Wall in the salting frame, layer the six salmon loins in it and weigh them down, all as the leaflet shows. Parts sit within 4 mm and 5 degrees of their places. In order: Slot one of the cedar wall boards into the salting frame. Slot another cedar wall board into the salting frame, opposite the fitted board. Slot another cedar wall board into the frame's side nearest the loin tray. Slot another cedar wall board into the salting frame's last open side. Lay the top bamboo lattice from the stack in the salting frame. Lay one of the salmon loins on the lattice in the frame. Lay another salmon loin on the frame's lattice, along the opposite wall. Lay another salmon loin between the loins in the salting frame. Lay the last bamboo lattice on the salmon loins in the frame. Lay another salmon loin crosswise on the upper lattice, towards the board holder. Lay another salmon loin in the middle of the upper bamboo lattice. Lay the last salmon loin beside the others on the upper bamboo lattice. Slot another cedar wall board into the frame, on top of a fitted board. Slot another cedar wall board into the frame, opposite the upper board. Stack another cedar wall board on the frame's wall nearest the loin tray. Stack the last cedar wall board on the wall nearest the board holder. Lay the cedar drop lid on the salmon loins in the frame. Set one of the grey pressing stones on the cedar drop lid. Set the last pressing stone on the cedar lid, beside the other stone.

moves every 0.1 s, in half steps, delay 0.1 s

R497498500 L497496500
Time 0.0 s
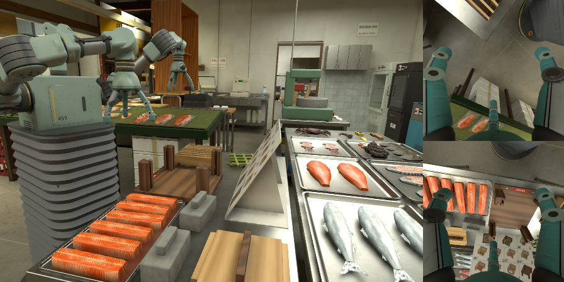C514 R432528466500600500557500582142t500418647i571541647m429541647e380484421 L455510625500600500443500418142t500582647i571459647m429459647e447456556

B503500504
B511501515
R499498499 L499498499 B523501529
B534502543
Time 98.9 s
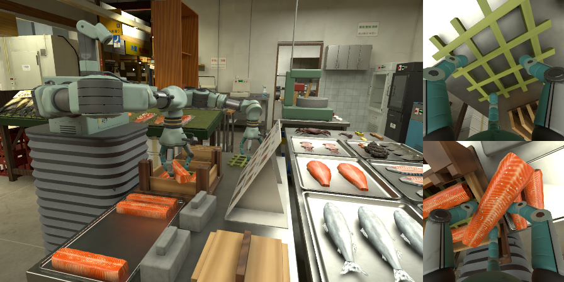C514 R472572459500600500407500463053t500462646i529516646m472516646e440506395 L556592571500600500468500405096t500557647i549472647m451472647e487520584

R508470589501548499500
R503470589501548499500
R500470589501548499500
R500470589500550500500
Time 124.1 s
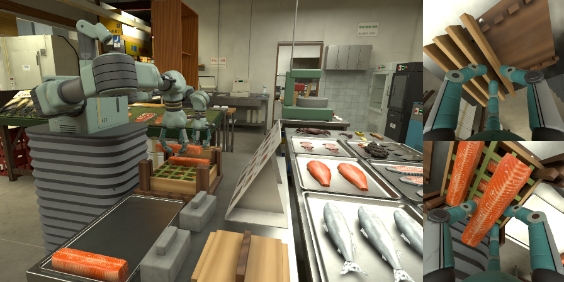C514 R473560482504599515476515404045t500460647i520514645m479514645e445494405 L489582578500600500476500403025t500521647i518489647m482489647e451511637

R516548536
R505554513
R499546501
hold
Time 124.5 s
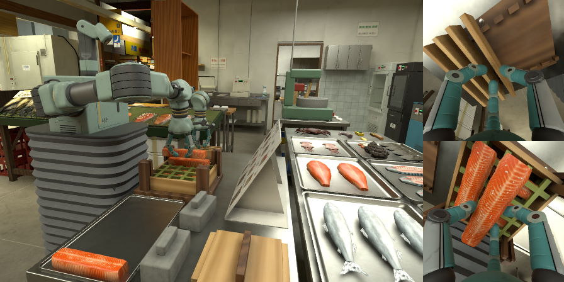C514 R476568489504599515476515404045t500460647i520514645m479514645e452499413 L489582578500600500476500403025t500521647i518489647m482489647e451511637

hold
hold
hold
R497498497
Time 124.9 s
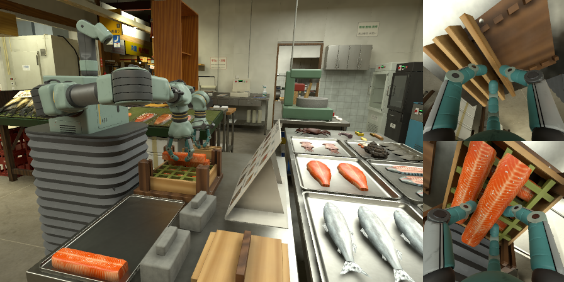C514 R476570489504599515476516404045t500460647i520514645m479514645e452501413 L489581578500600500476500403025t500521647i518489647m482489647e451511637

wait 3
R497498497
hold
hold
R498508493
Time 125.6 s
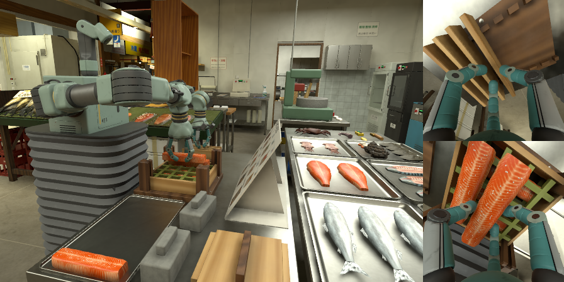C514 R476570488504599515476516404045t500460647i520514645m479514645e452501413 L489582578500600500476500403025t500521647i518489647m482489647e451511637

R497520489
R497538489
R497546494
R497542497
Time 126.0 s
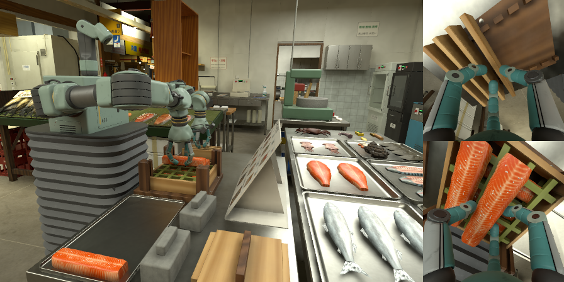C514 R476575487504599515476516404045t500460647i520514645m479514645e452504412 L489581578500600500476500403025t500521647i518489647m482489647e451511637

R497534500
Rt500506499i501498500m499498500
Rt500504499i508502501m493502501
R497500497t500502500i512504502m488504502
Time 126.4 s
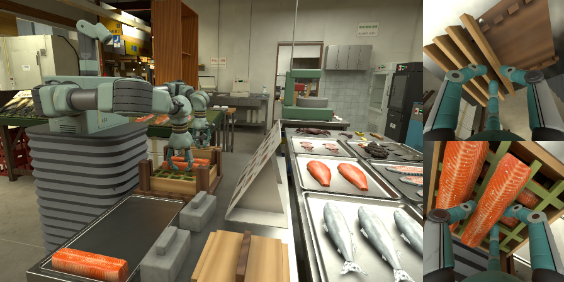C514 R476580487504599515476516404045t500460647i521515645m479515645e453508412 L489581578500600500476500403025t500521647i518489647m482489647e451511637

Ri513505502m488504502
Rt500503500i511504501m489504501
Rt500501500i511505501m488505501
R497498497i510504500m489505500
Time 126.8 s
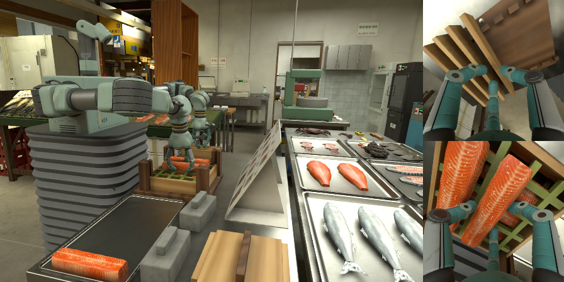C514 R476580487504599515477516404059t500460647i532519646m469518646e453508412 L489581578500600500476500403025t500521647i518489647m482489647e451511637

R497496497i504502500m490504501
R496494499m492504501
Ri497499500m499501500
Rt500501499m504499500
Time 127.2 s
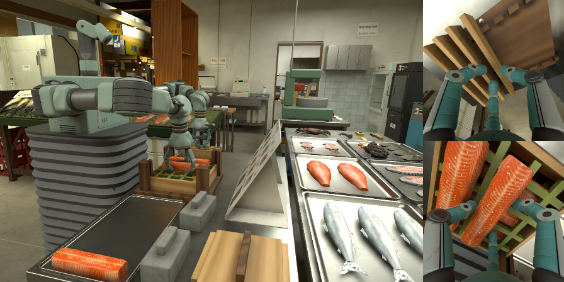C514 R476580487504599515476516404071t500460647i538522647m459522647e453508412 L489582578500600500476500403025t500521647i518489647m482489647e451511637

Ri497499500m505498500
Rt500500499m504498500
hold
hold
Rt500500501
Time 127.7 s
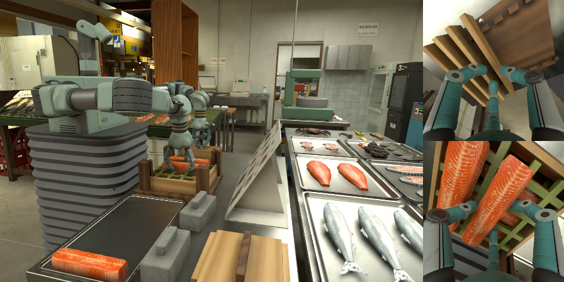C514 R476579487504599515476516404066t500459647i535521647m464520647e452507412 L489581578500600500476500403025t500521647i518489647m482489647e451511637

Rm501500500
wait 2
R497476500
R497454500
R497436500
R497436494
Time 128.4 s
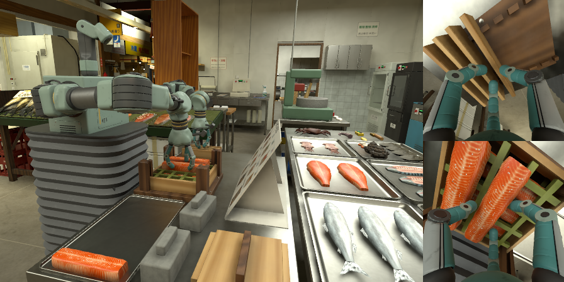C514 R476575487504599515476516404065t500460647i535521647m465520647e452506412 L489582578500600500476500403025t500521647i518489647m482489647e451511637

R489452476499498501500
R482472451
R469492418496500502500
R461504391t500499500i501500500m499500500
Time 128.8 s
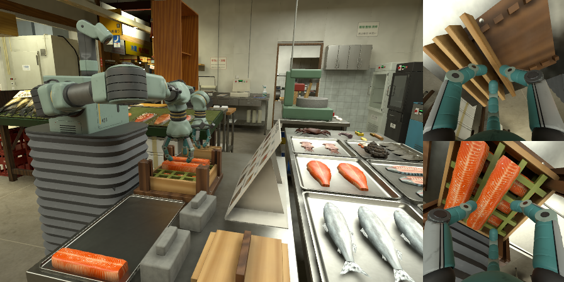C514 R474568483504599515477515404065t500460647i535521647m465520647e450500410 L489582578500600500476500403025t500521647i518489647m482489647e451511637

R456512376496502502500e425496404
R453516370496500502500
R453518370494500500500
R453520370494500500500t500499500m499501500
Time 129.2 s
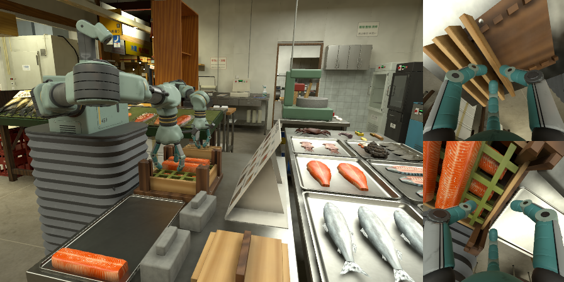C514 R468570463503599513476513404067t500459647i536521647m464520647e438499395 L489581578500600500476500403025t500521647i518489647m482489647e451511637

R453520370494500500500
R453520370494500503500
R453520370494500503500
R453520370494500503500t500499500i501501500
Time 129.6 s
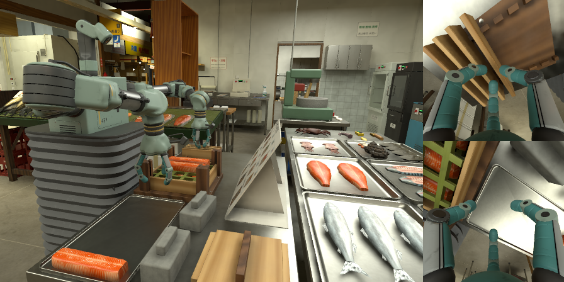C514 R460574442503599510476510403068t500458647i536521647m464521647e421501381 L489581578500600500476500403025t500521647i518489647m482489647e451511637

R453520370494502500500
R453520370494502500500
R453520370494500500500
R453520370493500502500
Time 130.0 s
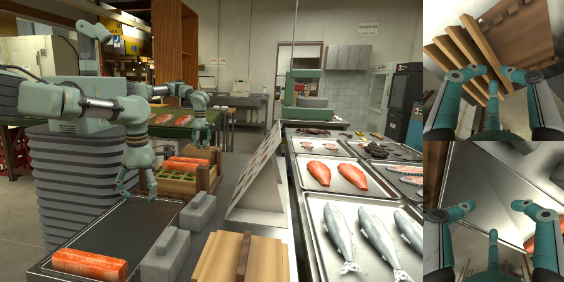C514 R453578420502600507476507403069t500457647i537521647m464521647e402504371 L489581578500600500476500403025t500521647i518489647m482489647e451511637

R453522370e403518479
R455520372493500502500
R455520372
R455522372493500502500t500499500i501500500m499501500
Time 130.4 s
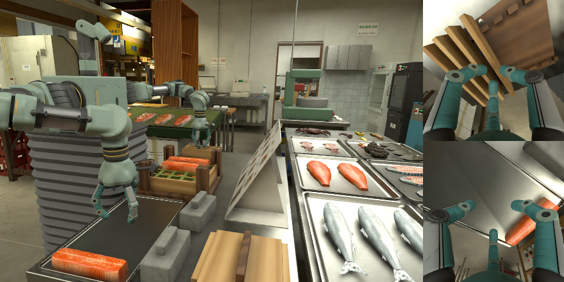C514 R445582398501600504476505403069t500457647i537521647m464521647e384507366 L489581578500600500476500403025t500521647i518489647m482489647e451511637

R453522373
R455524380493502502500
R462522400
R471518425
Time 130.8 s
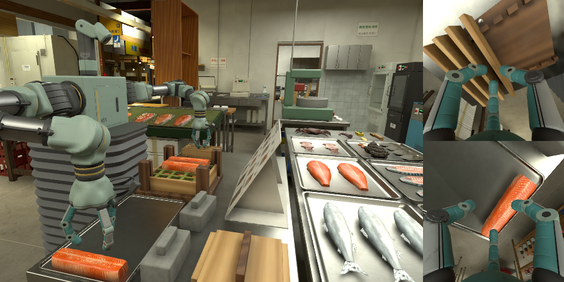C514 R438586378501600502475502403070t500457647i537521647m463522647e370512365 L489581578500600500476500403025t500521647i518489647m482489647e451511637

R482512457
hold
hold
hold
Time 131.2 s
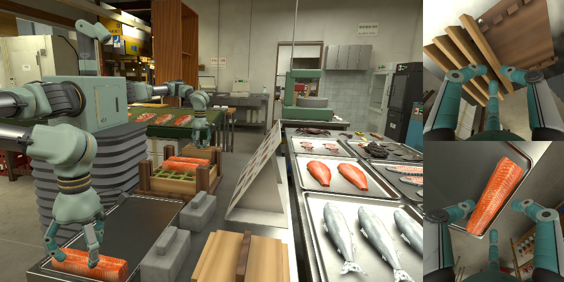C514 R435588370500600501475501403070t500457647i537521647m463522647e366514366 L489581578500600500476500403025t500521647i518489647m482489647e452511637

R499496501
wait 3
R500496503
R502496504
hold
hold
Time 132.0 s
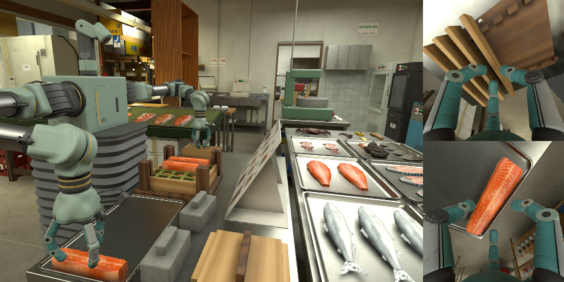C514 R435588370500600500475501403070t500457647i537521647m463522647e366514366 L489581578500600500476500403025t500521647i518489647m482489647e452511637

hold
R496512502
R493526502499498501500
R493538502
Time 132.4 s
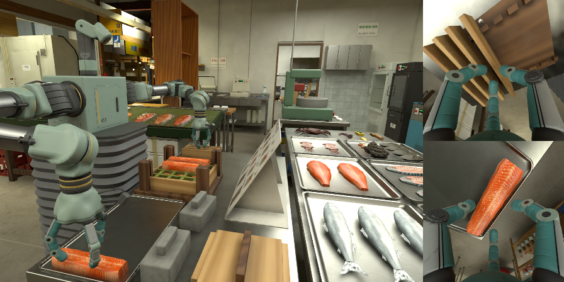C514 R435589370500600500475501403070t500457647i537521647m463522647e366514366 L489581578500600500476500403025t500521647i518489647m482489647e452511637

R496538502
R500528508
R502514515
R504502520
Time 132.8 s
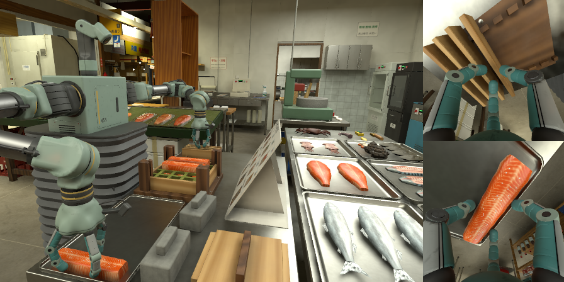C514 R435595371499600500476500403070t500457647i537521647m463522647e368514365 L489581578500600500476500403025t500521647i518489647m482489647e451511637

R501498520
R501504511
R499510504
hold
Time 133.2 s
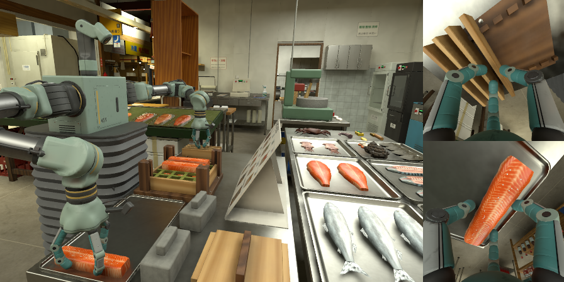C514 R436596373500600500476500403071t500457647i537521647m463522647e369514365 L489581578500600500476500403025t500521647i518489647m482489647e451511637

R499504499
hold
R497498500t500505500i496498500m503497500
Rt500512500i489494500m510494500
